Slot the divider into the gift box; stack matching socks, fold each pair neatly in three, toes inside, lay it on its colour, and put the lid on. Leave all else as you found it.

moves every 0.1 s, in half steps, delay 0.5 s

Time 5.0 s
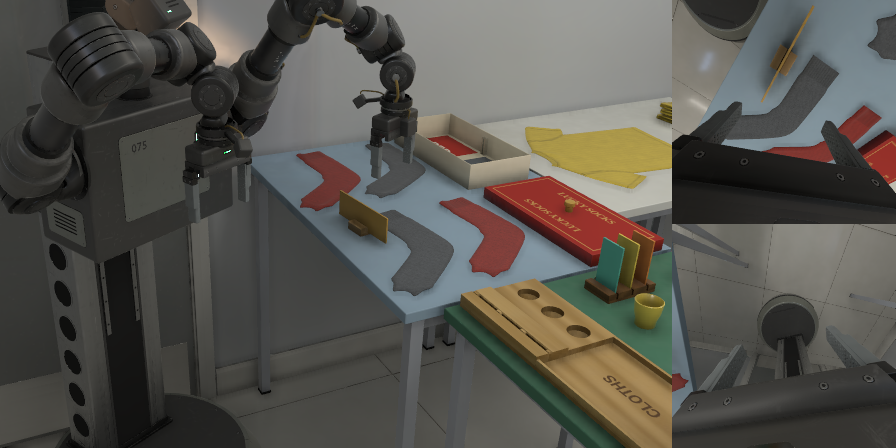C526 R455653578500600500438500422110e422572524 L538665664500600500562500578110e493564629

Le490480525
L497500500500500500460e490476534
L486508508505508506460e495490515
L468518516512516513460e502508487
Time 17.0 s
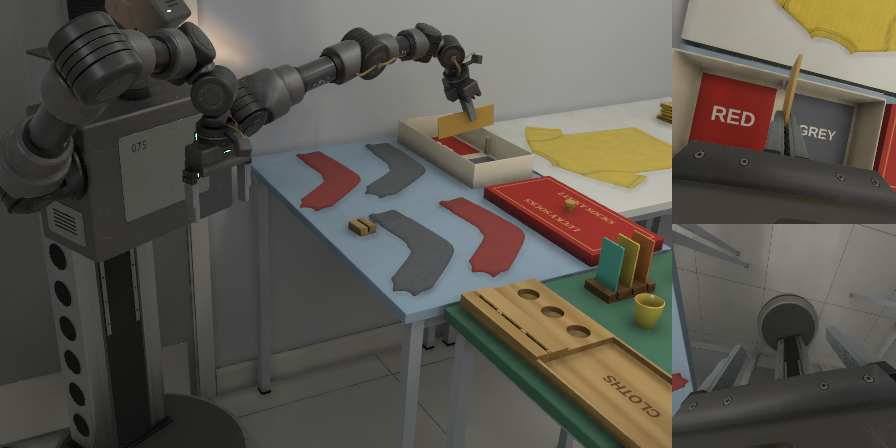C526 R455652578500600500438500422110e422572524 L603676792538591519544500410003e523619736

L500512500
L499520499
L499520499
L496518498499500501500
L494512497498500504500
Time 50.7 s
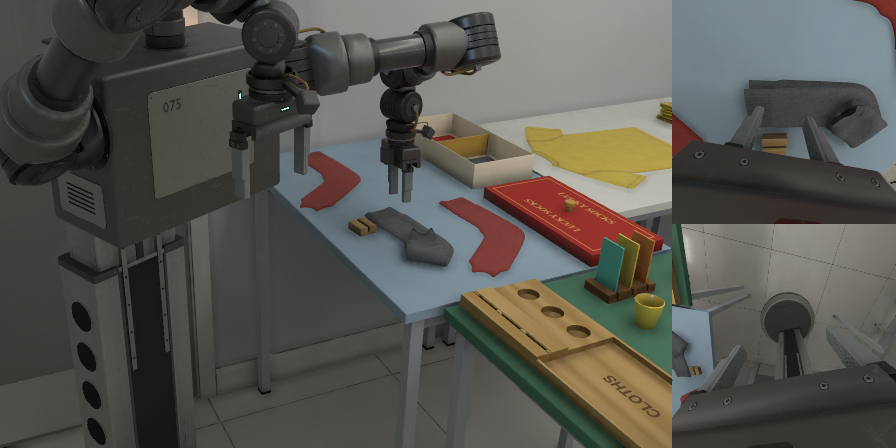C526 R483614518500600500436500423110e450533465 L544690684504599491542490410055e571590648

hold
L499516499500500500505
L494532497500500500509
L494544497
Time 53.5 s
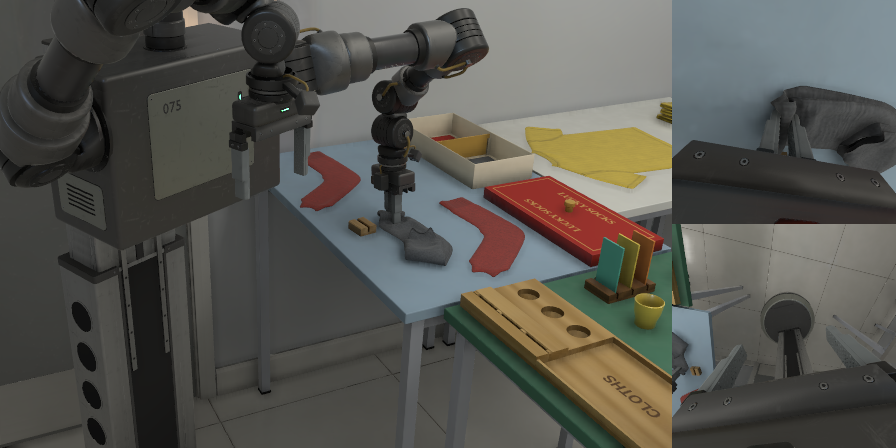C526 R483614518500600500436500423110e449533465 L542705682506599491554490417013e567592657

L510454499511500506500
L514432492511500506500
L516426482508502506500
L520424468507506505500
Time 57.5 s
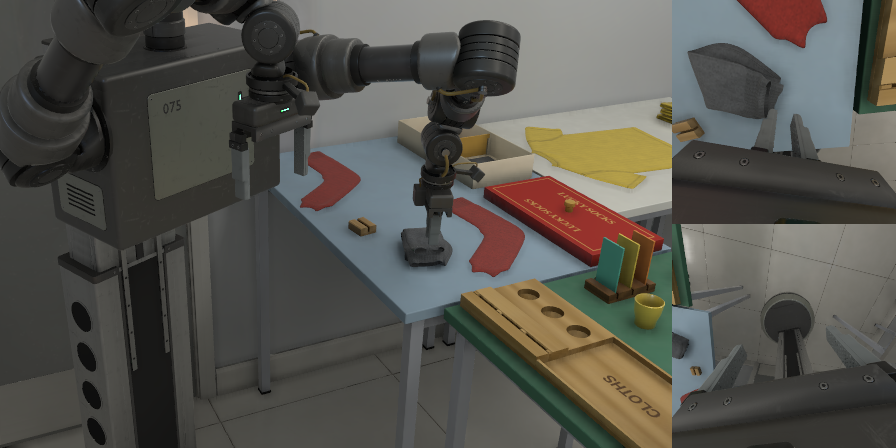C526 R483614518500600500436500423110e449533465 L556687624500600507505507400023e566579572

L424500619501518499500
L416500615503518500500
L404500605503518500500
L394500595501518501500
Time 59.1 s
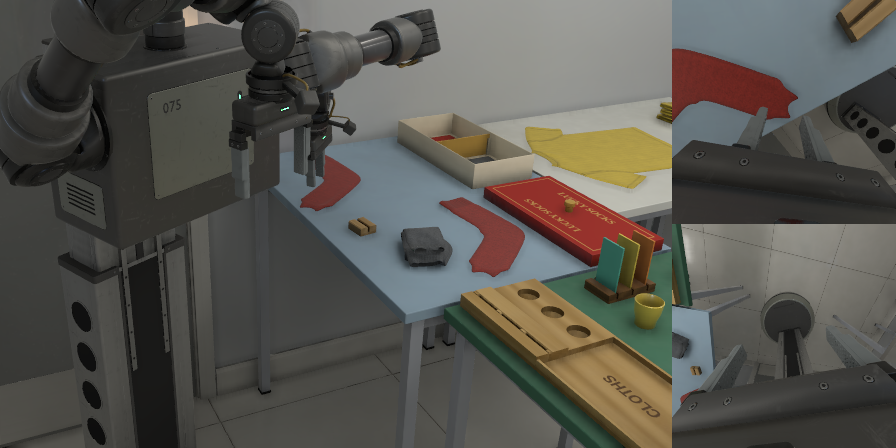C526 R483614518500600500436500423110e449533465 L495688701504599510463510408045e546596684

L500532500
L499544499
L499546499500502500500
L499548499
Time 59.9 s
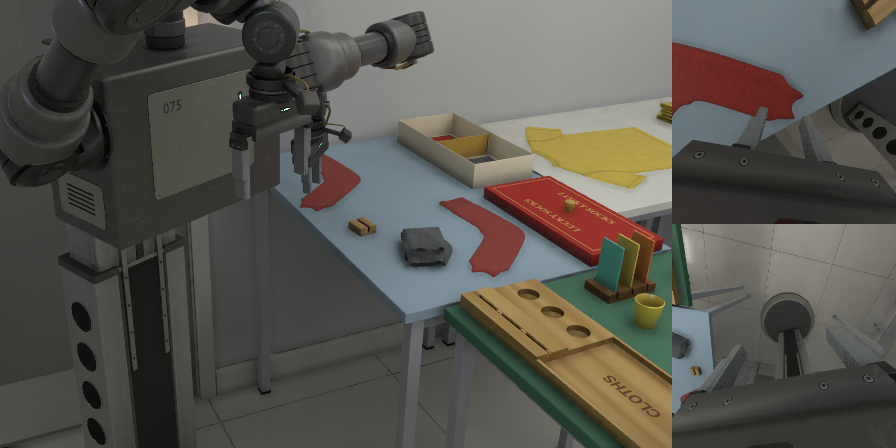C526 R483614518500600500436500423110e449533465 L493694702504599509462510408045e544598687

L504510507500500500482
L504500510
L504500510500500500490
L504500513
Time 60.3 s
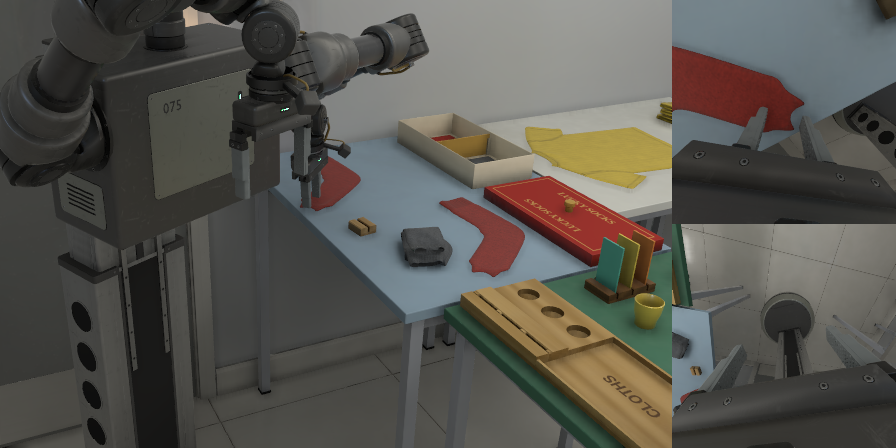C526 R483614518500600500436500423110e449533465 L493704702504599509461510408045e541600689

L504500513500500500491
L505500512
L504500510500500500495
L504500510
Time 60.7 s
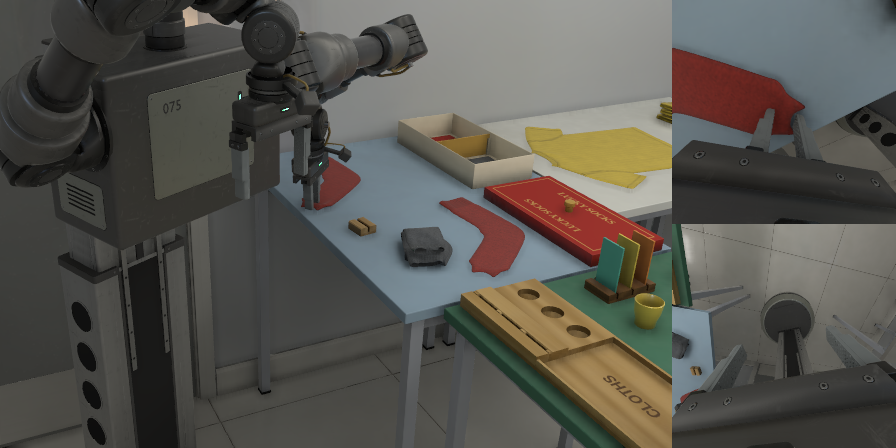C526 R483614518500600500436500423110e449533465 L494706703504599509461510408021e540601689

L504500510
hold
hold
L500500500
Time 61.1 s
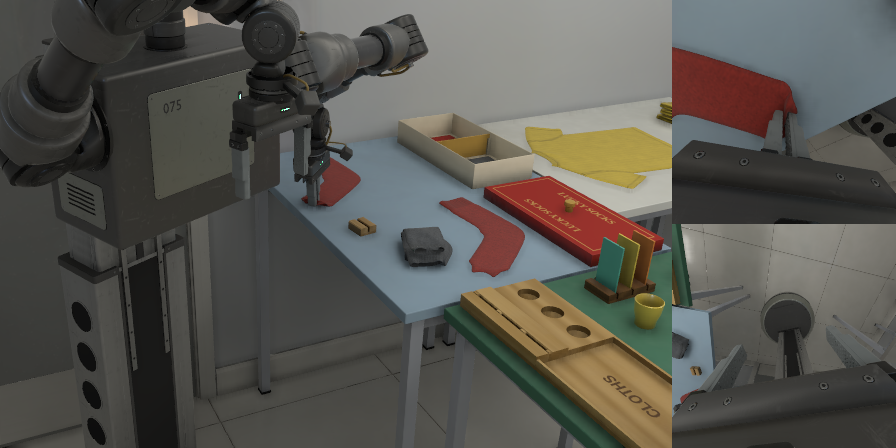C526 R483614518500600500436500423110e449533465 L495706706504599509461510408004e540601689

hold
hold
L502474514499500501500
L507446529494502503500
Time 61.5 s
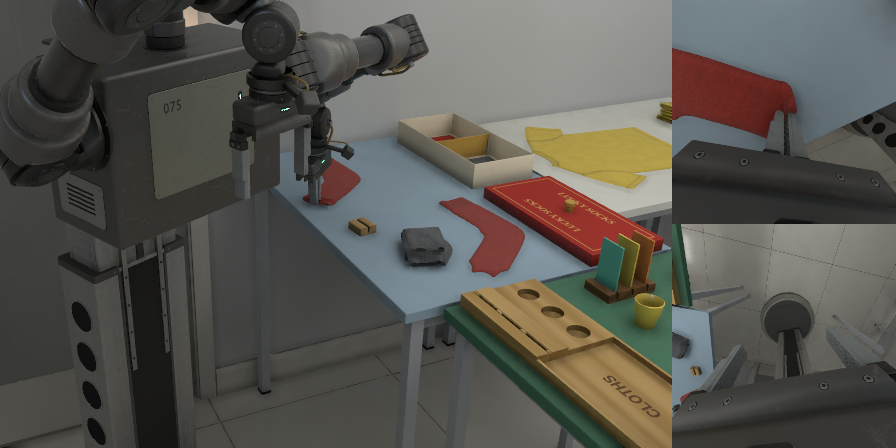C526 R483614518500600500436500423110e449533465 L495706707504599509461510408003e541601689

L514418544491506502500
L522404550491508502500
L532396552494508503500
L542396548496510501500
L556402543501512499500e524472476
L566408542506514497500e524458473
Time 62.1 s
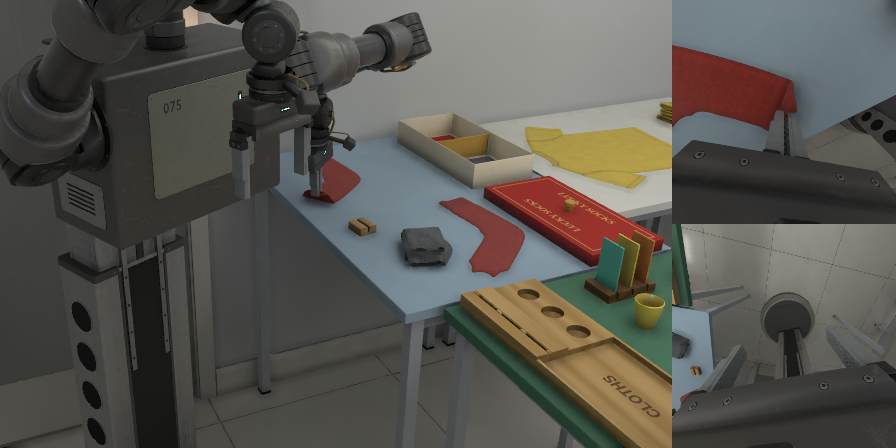C526 R483614518500600500436500423110e449533465 L496699711503600507460508409003e542599688

L578412540510516493500e524446470
L583418540513516491500e517438471
L590420539516518488500e517428465
L593426539516520488500e511420465
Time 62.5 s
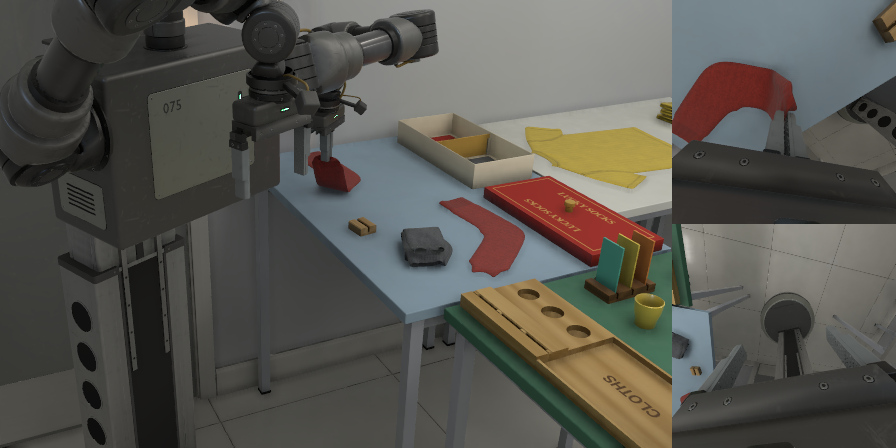C526 R483614518500600500436500423110e449533465 L503679720502600503455504411003e547595684

L596426537516524488500e504410463
L598426532515526489500e493404466
L602426526513530488500e483400467
L604426519513534488500e476406471
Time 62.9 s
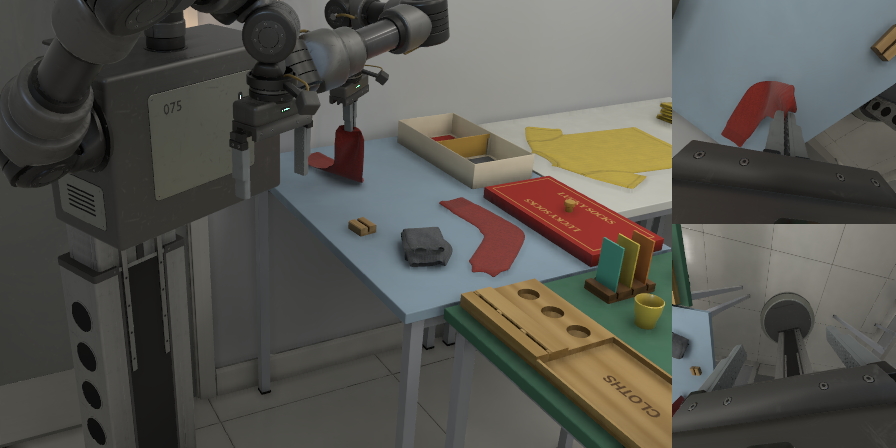C526 R483614518500600500436500423110e449534465 L518663728507599510446512417003e552586678

L604430510510538488500e480430475
L608434502509540489500e490456480
L608444488505542493500e498474483
L607450475502542496500
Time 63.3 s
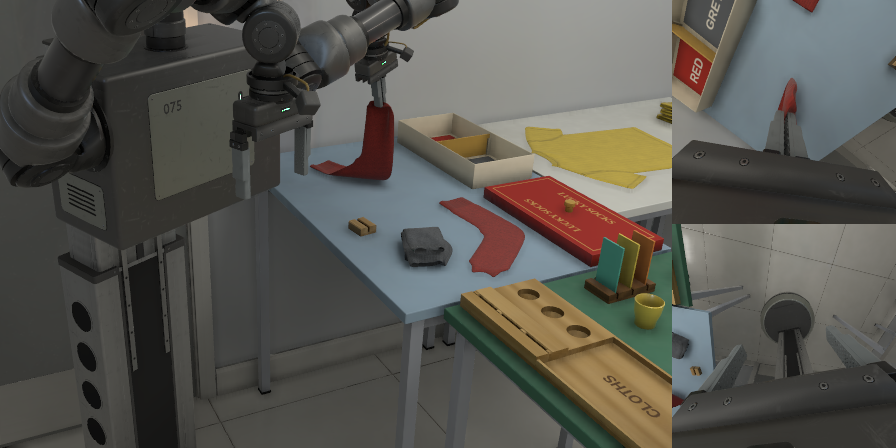C526 R483614518500600500436500423110e449533465 L537648735516597517435524428003e552569671

L601456456501538499500
L592462440500534500500e504468461
L577470424500528500500e509466451
L564476416499526499500e515472443
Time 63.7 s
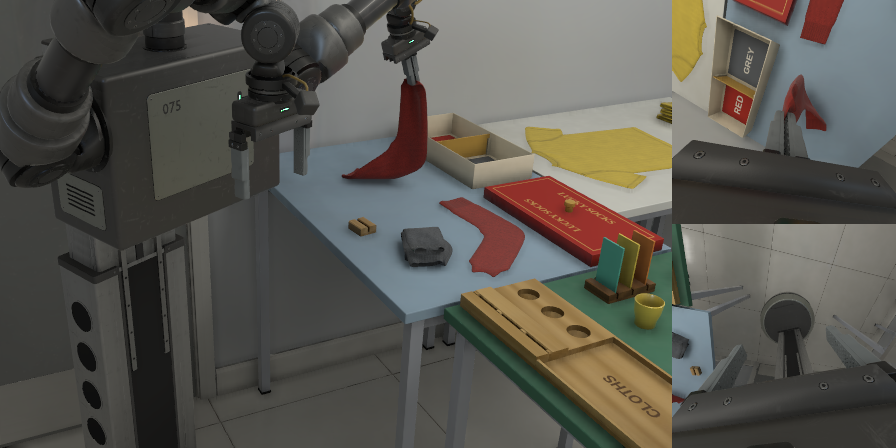C526 R483614518500600500436500423110e449533465 L557635737528594518421533448003e549555666

L550484413499520499500e523478436
L545490413500518500500e513470434
L540494417500512500500e511472433
L537494419500508500500e514480433
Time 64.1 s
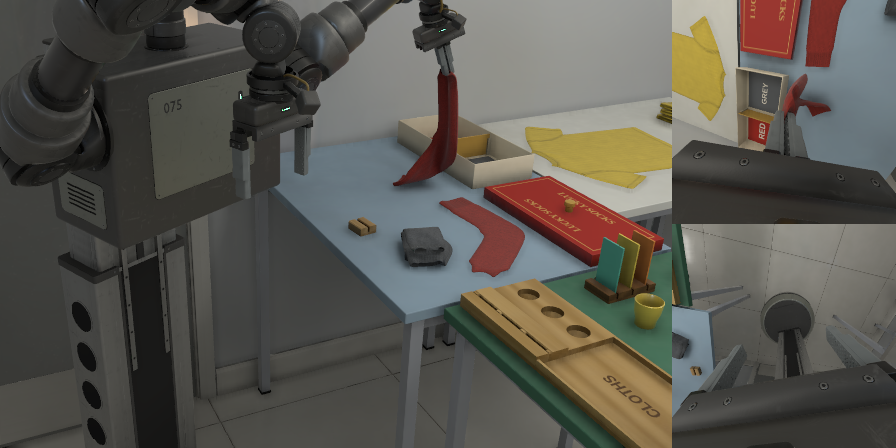C526 R483614518500600500436500423110e449533465 L577627728532594511411534469003e550551661

L534494428
L531494436
L529496449
L526500457
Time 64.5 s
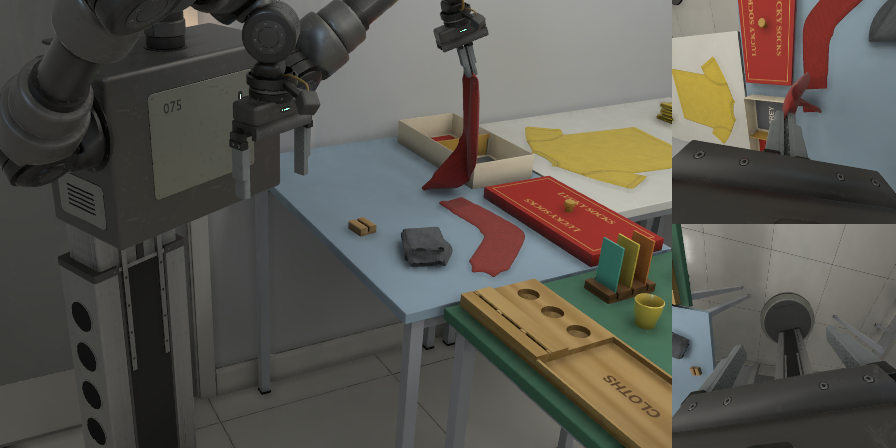C526 R483614518500600500436500423110e449533465 L587624711534594507408534481003e553545649

L523508466500494500500
L523516468500488500500
L525534471500474500500
L531550472500462500500
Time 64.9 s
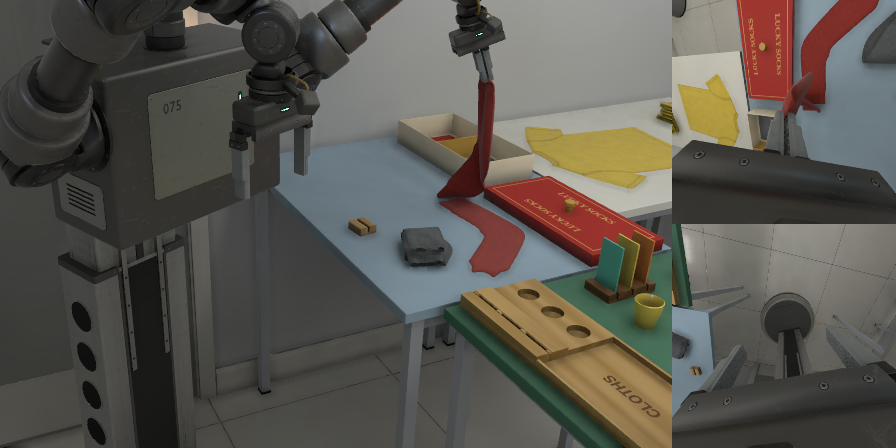C526 R483614518500600500436500423110e449533465 L593623697534594506408534483003e556542637

L547560471499452501500
L559560470498450504500
L567560466495450507500
L564562457494448508500
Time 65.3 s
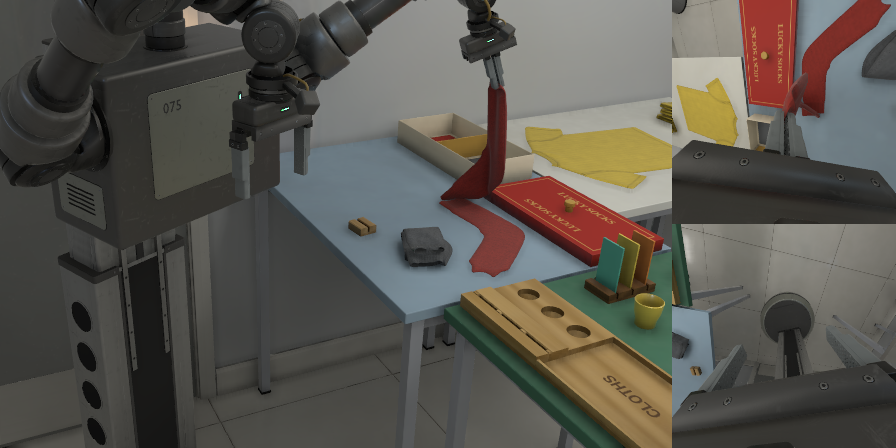C526 R483614518500600500436500423110e449533465 L598626691533594508409534478003e559543629

L552570447490446509500
L539576439488444511500
L531582433485448511500
L526584430483454511500
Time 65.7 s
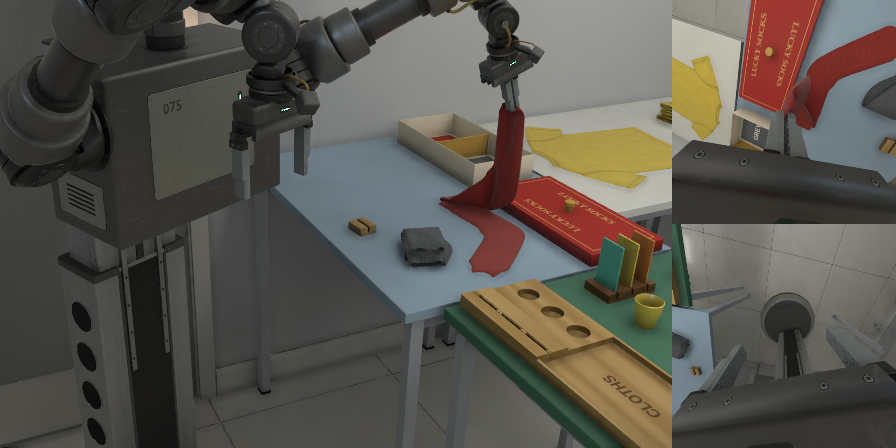C526 R483614518500600500436500423110e449533465 L607637685527595517419532451003e565550620

L512584427481462509500
L493582422481470509500
L472574420484478506500
L454566420486484505500
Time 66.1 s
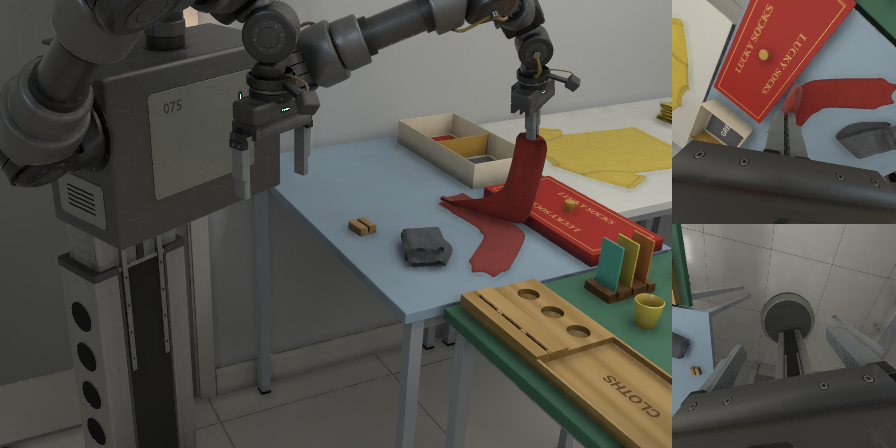C526 R483614518500600500436500423110e449533465 L617651675514597518440522423003e569559616

L444562421490488504500
L438564427493492504500
L439566431
L439568437501500499500e500526435
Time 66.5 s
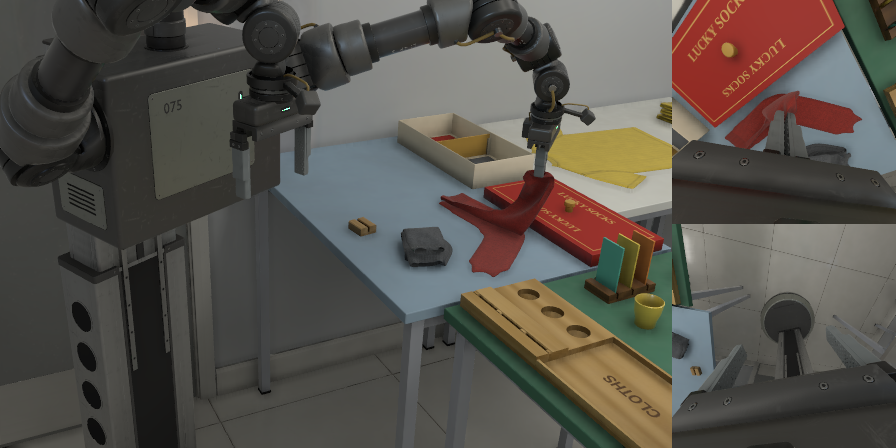C526 R483614518500600500436500423110e449533465 L618668660504600508459509409003e573567617

L440566441506502497500
L440562447509504498500
L443558449509506498500
L448554455506506497500
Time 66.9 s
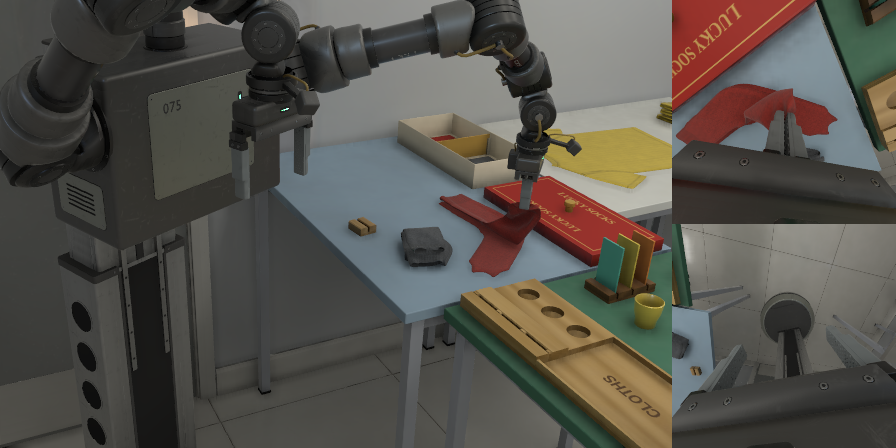C526 R483614518500600500436500423110e449533465 L608680645501600502466503406003e574571608

L459546461504506499500e491544443
L471536472504506499500e490546444
L484522482e492534461
hold
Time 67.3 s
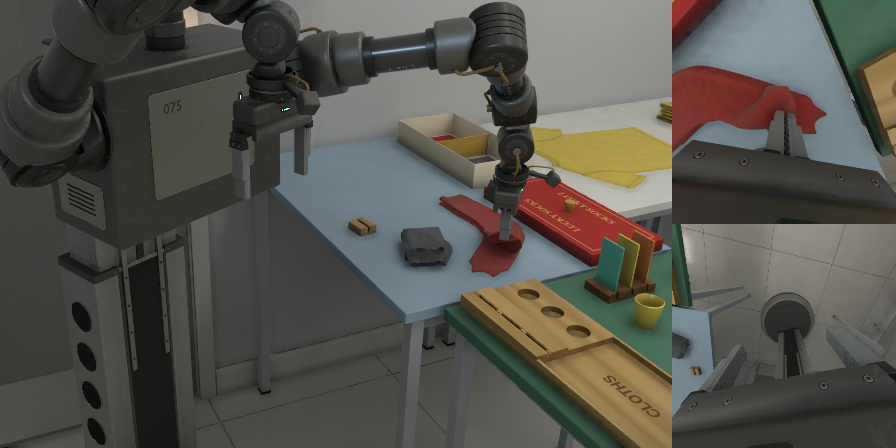C526 R483614518500600500436500423110e449533465 L596693634503600506465507407003e573577594

L499500499500502500500
hold
hold
hold
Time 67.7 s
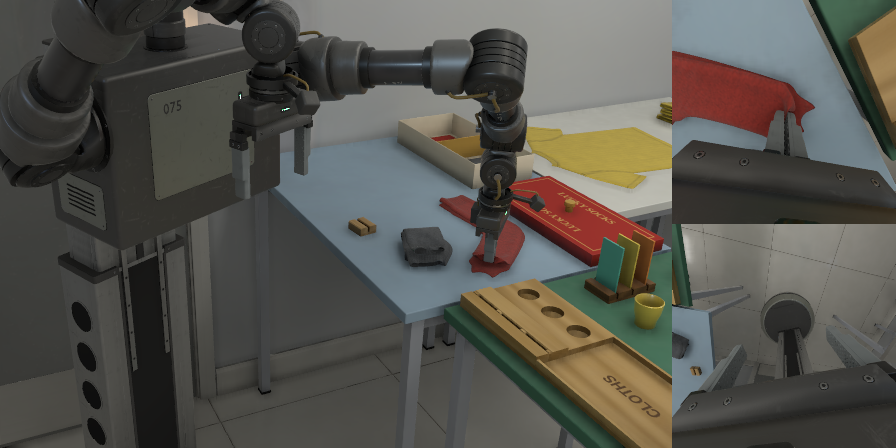C526 R483614518500600500436500423110e449533465 L589702627504599510461510409003e572586582

L499498499500498500540
L497498497500498500540e496510487
L495498494500500500540e494516481
L495500494500500500540e492516477
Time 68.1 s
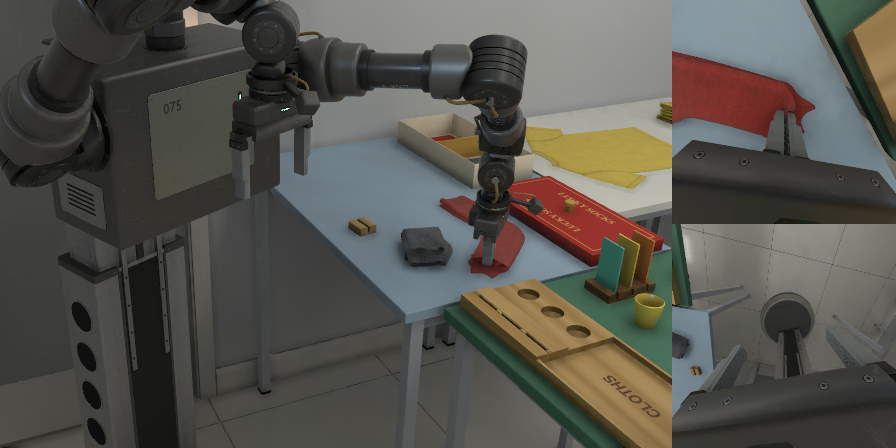C526 R483614518500600500436500423110e449533465 L588702627504599510460511409003e571588580

L495500494500500500533
L496500493
L496506496
L499514499
L500518500
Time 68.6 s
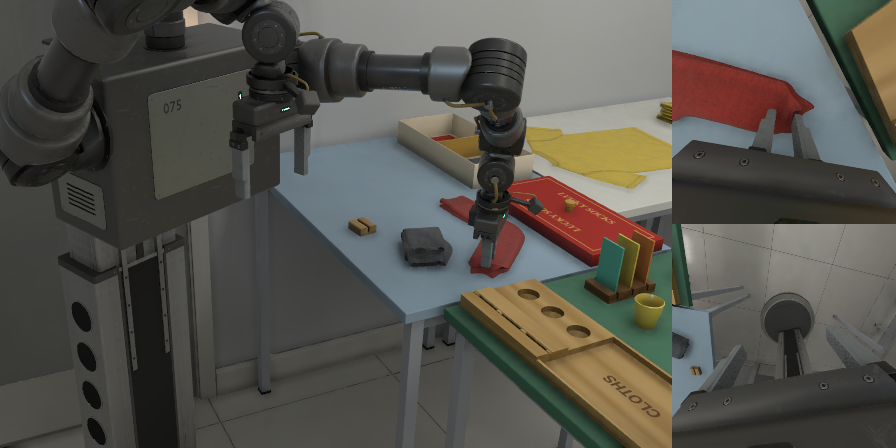C526 R483614518500600500436500423110e449533465 L588702626504599510460511409031e570589578

L501518501500500500487
L503512506
L504506510500500500474
L506502516
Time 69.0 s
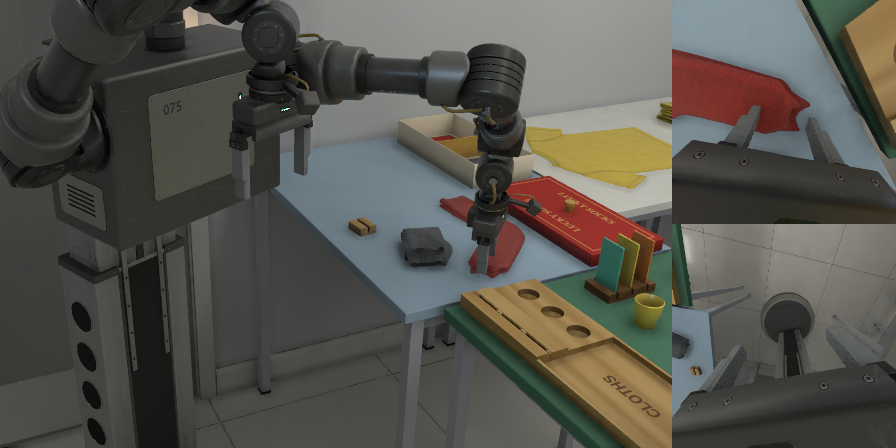C526 R483614518500600500436500423110e449534465 L587702625504599510460511409064e570590576

L506502516500500500487
L508500517
L506500516500500500490
L505500514500500500490
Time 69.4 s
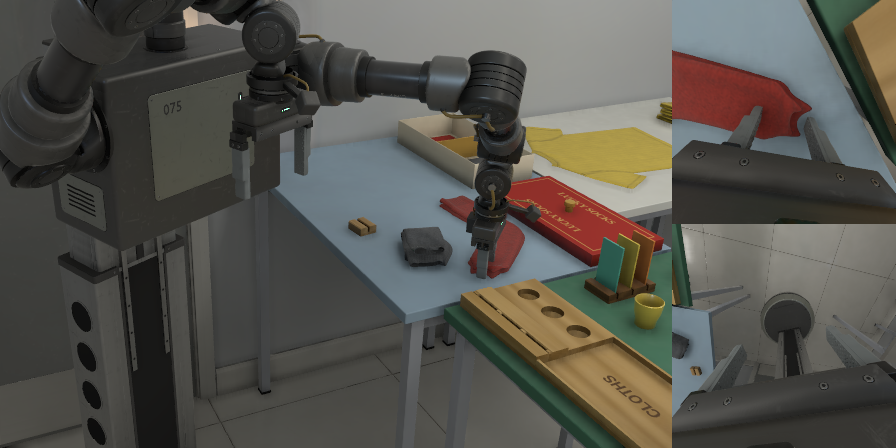C526 R483614518500600500436500423110e449534465 L587705625504599509460510409051e570593577

L505502514500500500492
L506502516500500500493
L506502516500500500495
hold
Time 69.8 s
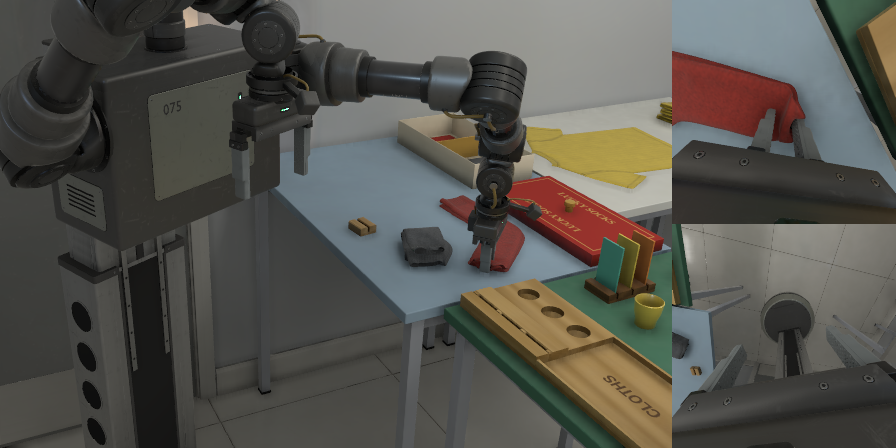C526 R483614518500600500436500423110e449534465 L588706628504599510460510409025e571594579

hold
hold
hold
hold
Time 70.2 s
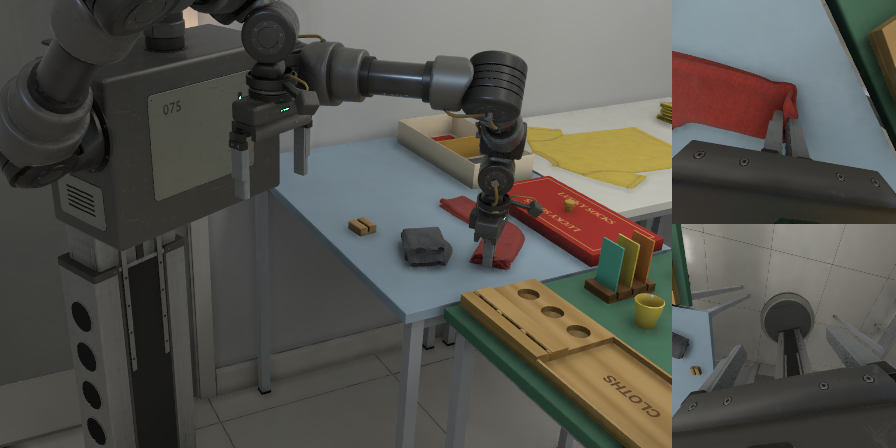C526 R483614518500600500436500423110e449534465 L590705631504599510460510409006e572594581

L501482501496500501500
L503460503491500502500
L507440510490498504500
L512436519490496504500
L517440533490494504500
L522446548491490502500
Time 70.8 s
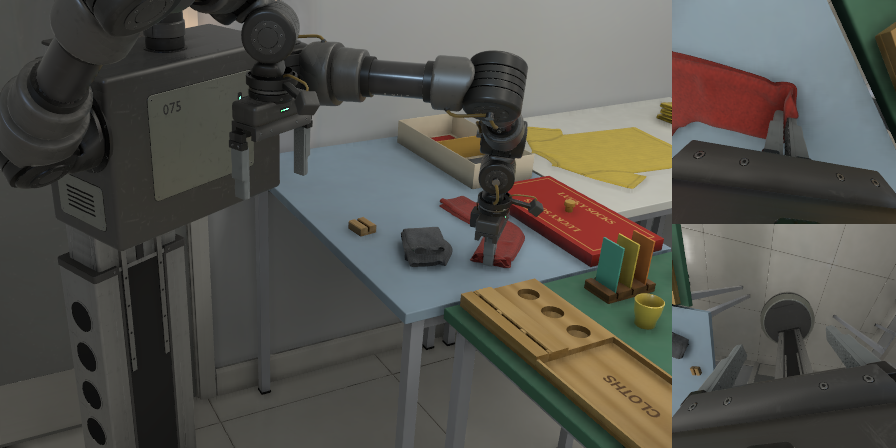C526 R483614518500600500436500423110e449534465 L590705632504599510460511409005e572594583

L526458561490484504500e511464585
L530470568490478504500e510474600
L527482573487474504500
L521494576486472502500
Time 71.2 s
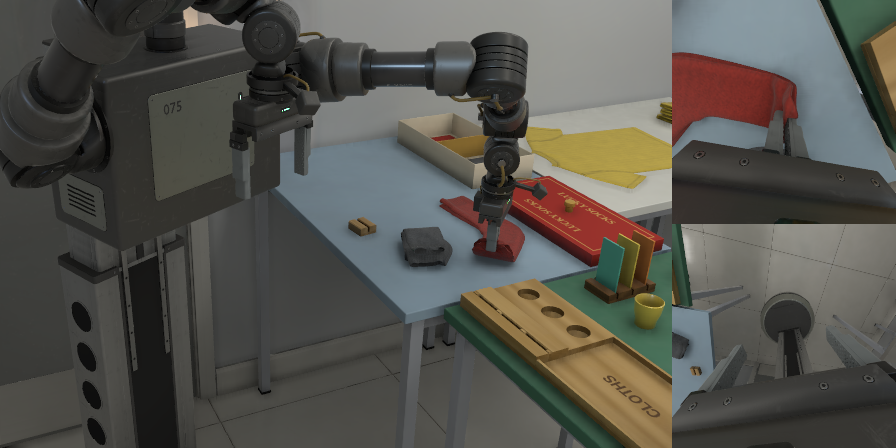C526 R483614518500600500436500423110e449534465 L591696634502600504461505408005e573586587

L513514573486474502500
L507532570486476502500
L503546560490480501500
L504550548494486500500
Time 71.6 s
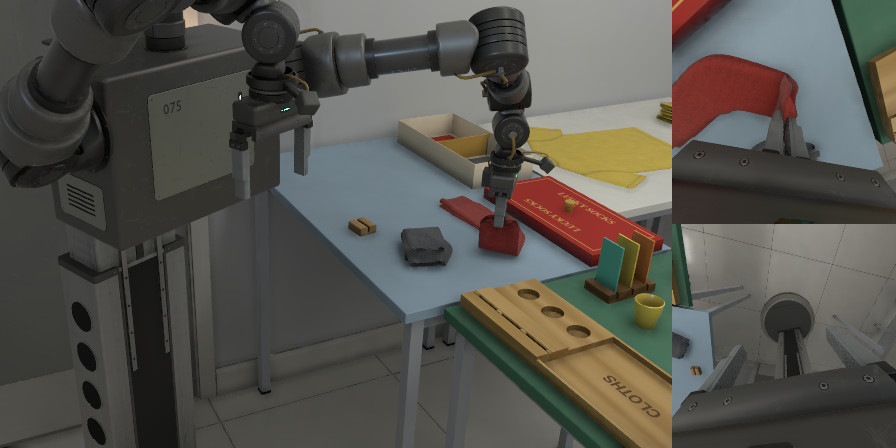C526 R483614518500600500436500423110e449533465 L596687645499600498470498405005e575579603

L501550534499490499500
L501542521501494499515
L501526510
L500510503
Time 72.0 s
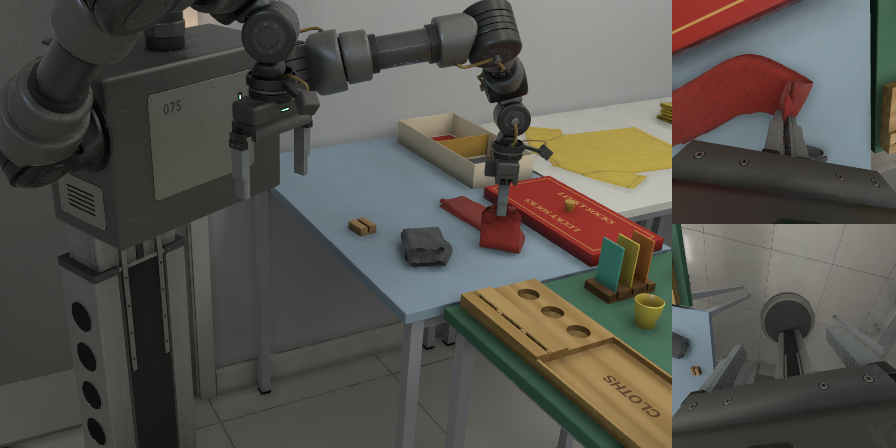C526 R483614518500600500436500423110e449534465 L599689659498599488487488402005e576581625

hold
hold
hold
L500500503
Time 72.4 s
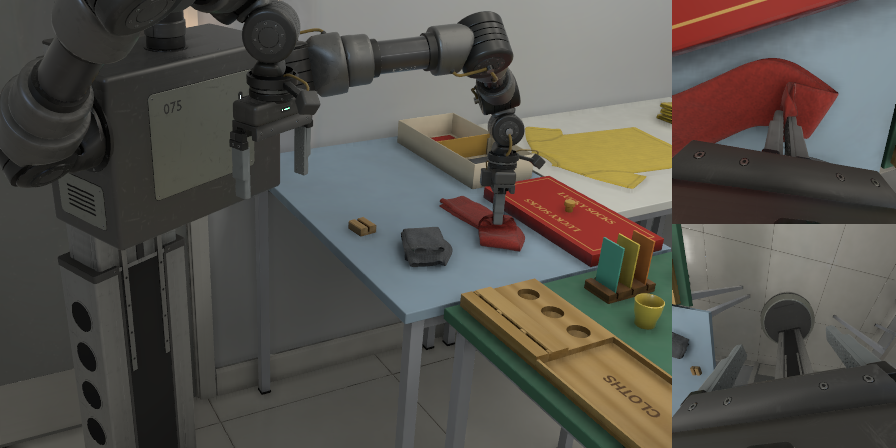C526 R483614518500600500436500423110e449534465 L600699667499599486495486401005e575590635

L501502516503500500500
L501504534508500500500
L502504552510500499500
L503500562510498499500
L503486565506494500500
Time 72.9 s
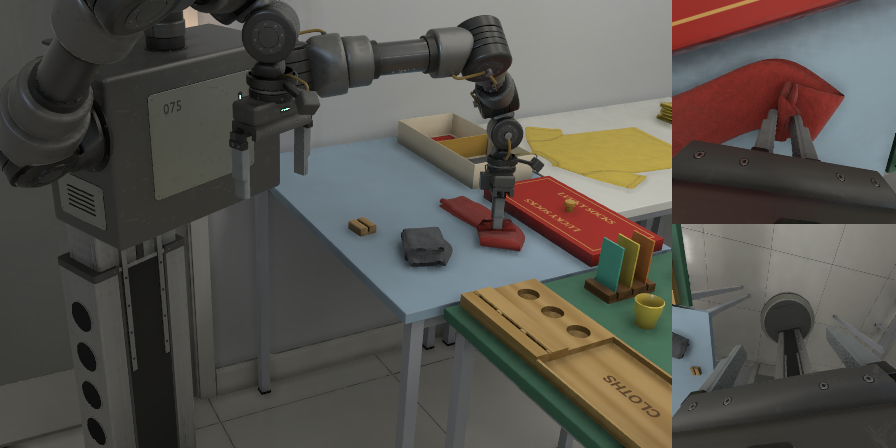C526 R483614518500600500436500423110e449534465 L600700667500599486495486401020e575591636

L504472564503492500500
L502464552500488500500
L501464537500488500500
L499474517500492500500
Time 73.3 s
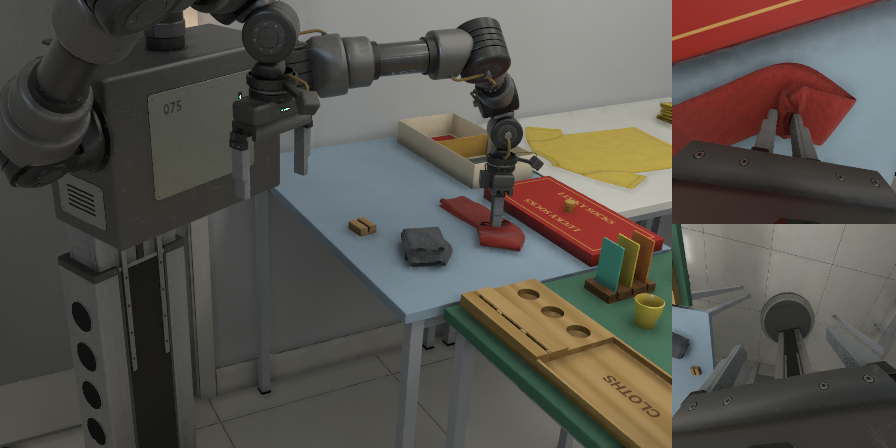C526 R483614518500600500436500423110e449534465 L600701673500600490495490401020e575592638

hold
L500498500
hold
hold
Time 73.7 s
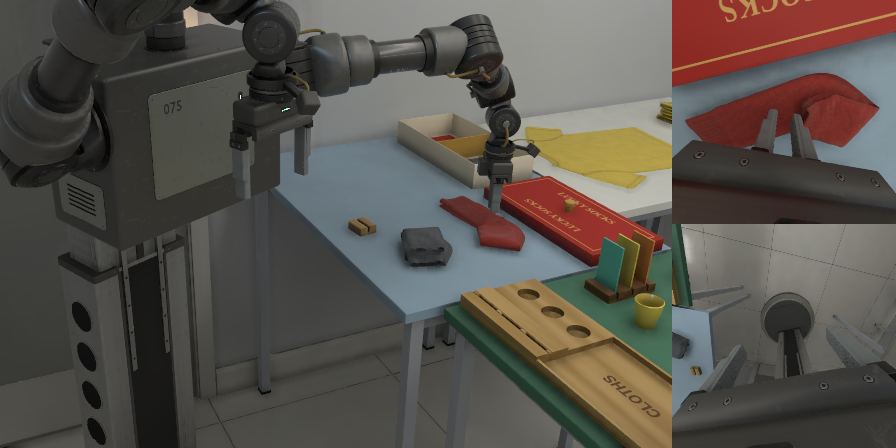C526 R483614518500600500436500423110e449534465 L601696685500600493500493400020e572592646

L496476504500492500535
L490456512500484500500
L467448538499468499500
L443462568497456500500
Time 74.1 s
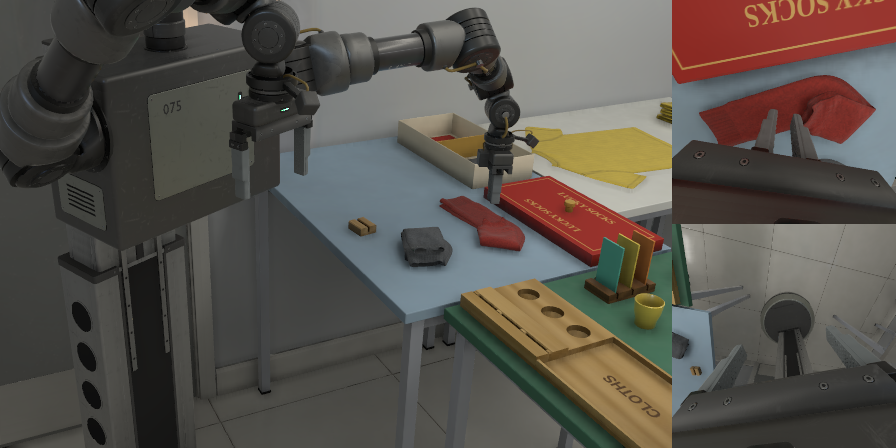C526 R483614518500600500436500423110e449534465 L601693687500600493504493400020e571590648

L427486589496446498500
L427506592496446498500
L439520575496454498500
L458522552497468500500
